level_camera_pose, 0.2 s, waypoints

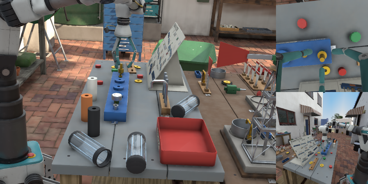R -55 489 1641, 0 100 0, 58 0 81, 58, tips 0 -36 200, 31 18 199, -30 17 200. Base. Camera 574, 2 36 93, 100 -6 0
R486622660500600500558500581058t500500500i500500500m500500500 B500500500

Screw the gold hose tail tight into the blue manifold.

R486628660500600500561500579058t500501500i501500500
